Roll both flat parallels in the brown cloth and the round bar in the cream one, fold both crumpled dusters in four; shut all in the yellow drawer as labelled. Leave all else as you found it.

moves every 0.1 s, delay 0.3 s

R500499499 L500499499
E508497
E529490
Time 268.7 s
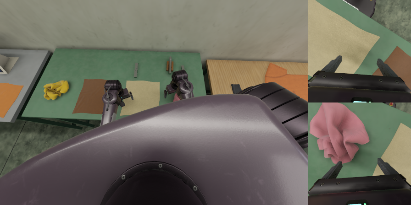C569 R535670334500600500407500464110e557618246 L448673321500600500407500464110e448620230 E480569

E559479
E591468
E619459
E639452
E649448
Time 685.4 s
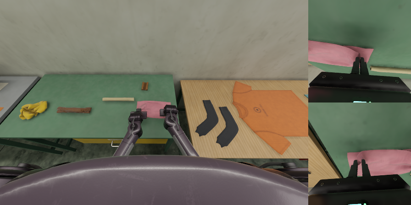C556 R525680347500593537400500499012e554623243 L474680351499575566400499499003e450623230 E500556

L500493501514501500500
L499496500509501500500
hold
L500499500
hold
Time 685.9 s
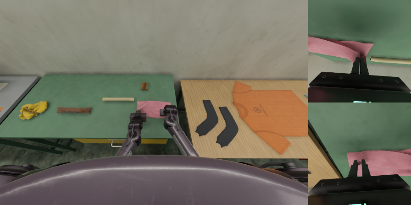C556 R525681347500593537400500499012e554623243 L474676352499559581400499499003e447622224 E500556

hold
hold
hold
L499501499493499500500
L498503499485499500500
L497503500483500500500
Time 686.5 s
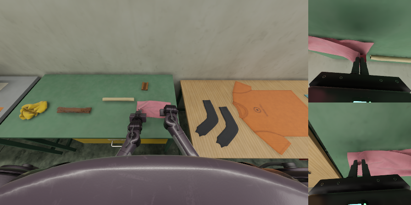C556 R525681347500593537400500499012e554623243 L474676352499558582400499499003e447622224 E500556

L497503499483500500500
L498503498484500500500
L498503498485500500500
L499502497486500500500
L499502497487500500500
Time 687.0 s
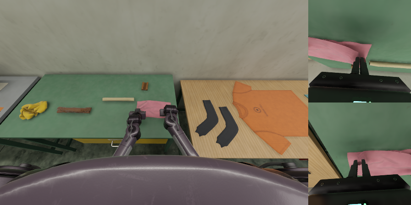C556 R525681347500593537400500499012e554623243 L472678352499577563400500499003e450623232 E500556

L499503497488500500500
L499503498489500500500
L499503498489500500500
L499503497490500500500
L500503497491500500500
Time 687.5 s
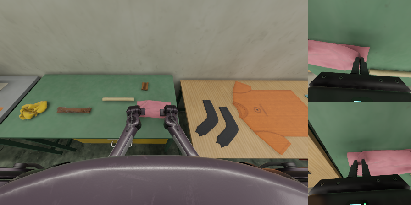C556 R525681347500593537400500499012e554623243 L472680350499592540400499499003e452623242 E500556

L500503497492500500500
L500503498493500500500
L500504498493500500500
L500506497494500500500
L501508497496500500500
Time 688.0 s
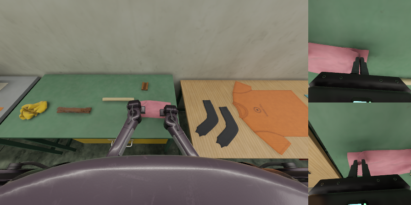C556 R525681347500593537400500499012e554623242 L472682350499597525400500499003e453622249 E500556

L504507497498500500500
L506505498
L508503499
L509503499
L508502500
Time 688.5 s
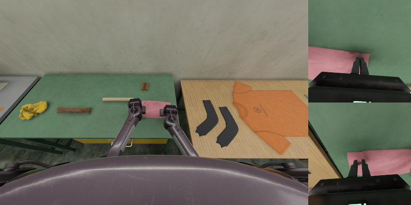C556 R525681347500593537400500499012e554623242 L473686349499599517400500499003e454621252 E500556

L506501499
hold
L499500499
L496500499
L494500499
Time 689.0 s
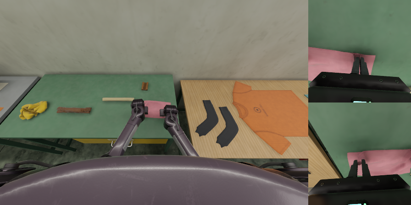C556 R525681347500593537400500499012e554623242 L477687349499598518400500499003e455621253 E500556

L491500499
L489500499
L492499499
L497499499
hold
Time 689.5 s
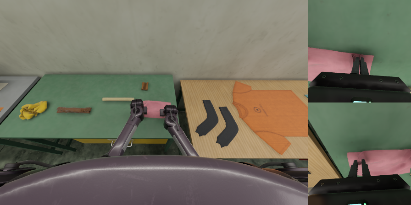C556 R525681347500593537400500499012e554623242 L473688349500598517400500499003e454621252 E500556

hold
R502505500493500500497 L500501499
R503510500485500500500 L500502499
R502510501486500500500 L500502499
R501509500490500500500 L500502499
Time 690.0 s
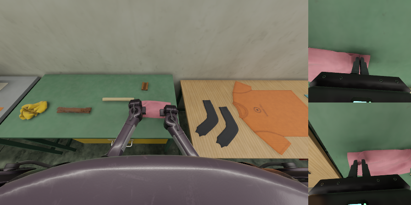C556 R525682347500594533400500499012e553623245 L472688349499598518400499499003e454622253 E500556

R501508499495500500500
R501506499499500500497
R501506498
R501504499500500500507
R501502499
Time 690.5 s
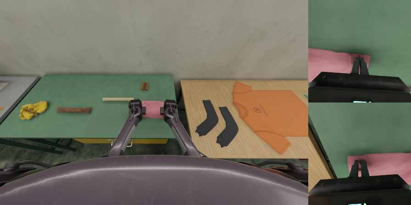C556 R526687347500598517400500499000e550622252 L472688349499598518400500499003e454621252 E500556

R502500499
R503500499
R504500498
R505500498
R506500498
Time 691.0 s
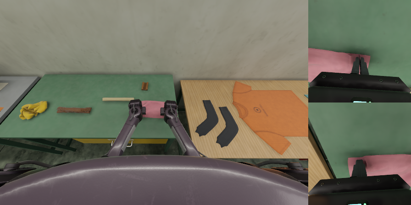C556 R527688347500598517400500499004e550622252 L472688349499598518400500499003e455621252 E500556

R507500498
R508500498
R509500497
R508500497
R505500498
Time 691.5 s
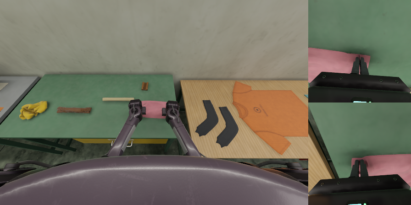C556 R531688347500598517400500499004e551622251 L472688349500598518400500499003e455621253 E500556

hold
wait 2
L499501499500500500492
R500501500 L498500499500500500510
R500502500 L496500499500500500507
L494500499500500500515
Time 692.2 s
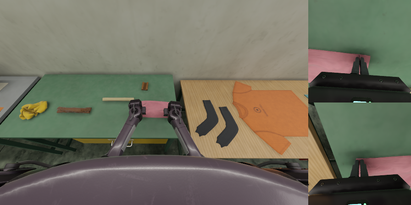C556 R532688346500598517400500499004e551622250 L472688349500598518400500499003e454621253 E500556

L494500499
L494500500500500501523
L494500500
L495500499
L497500499500500500500
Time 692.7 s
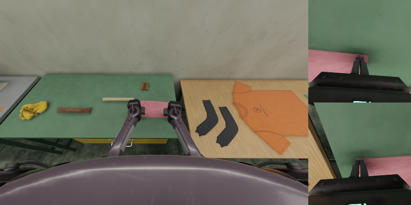C556 R532688346499598517400500499004e551622250 L470688349500598518400500499003e454622252 E500556

L499500499
L499500499
L498499499
L495500499
L492500500
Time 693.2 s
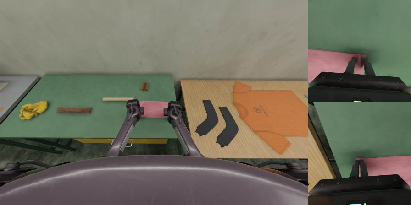C556 R532688346500598517400500499004e551622250 L469688349500598517400500499026e454622252 E500556

L490500500
L489500499
L490500499
L490500499
L490500499
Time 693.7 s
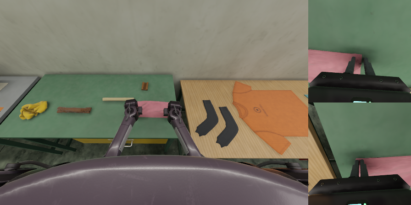C556 R532688346500598517400500499004e551622250 L464688349500598517400500499026e453622251 E500556

L492500499
L494500499
R501501499 L497498499
R501497499501500500500 L499495499501500500500
R501493499502500500500 L500491499502500500500
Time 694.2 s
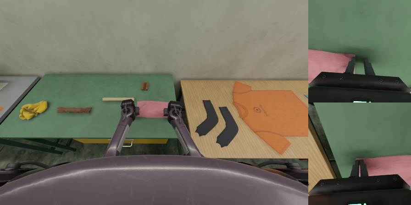C556 R533688346500598517400500499004e551622250 L460688348500598517400500499026e453622250 E500556

R500485499503500500500 L501485497503500500500
R500479498504500500500 L501481496504500500500
R499475498505500500500 L501477496505500500500
R500476499505500500500 L502477496504500500500
R500485500 L501486498
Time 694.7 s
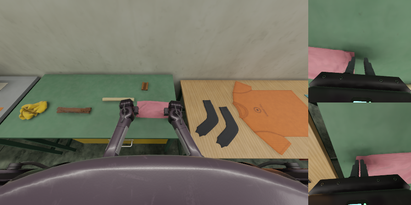C556 R533682346499598521400500499004e553623247 L460682348500598522400500499026e451623246 E500556

R500495500 L500496500501500500500
hold
L501500499
B500501500
B503507500
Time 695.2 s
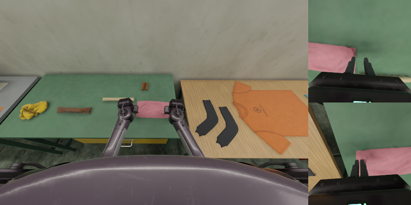C556 R532676346499597526400500499004e556623246 L460676347500597526400500499026e449623244 E500556

B508518500
B515530500
B520541500
B524549500
B525553499
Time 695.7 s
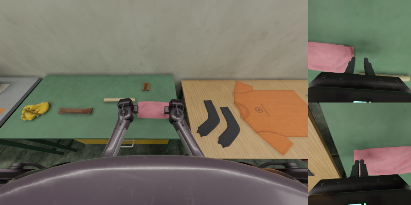C556 R531676347499597526400499499004e555623246 L459676348499597526400499499026e449623244 E500556

B525552499
B524549500
B521543500
B516534499
B511523500
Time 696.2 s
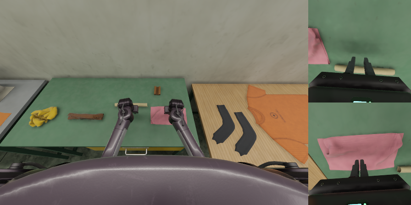C556 R533676346500597526400500499004e559623244 L461676347500597526400500499026e453623242 E500556

B505510500
hold
hold
hold
hold
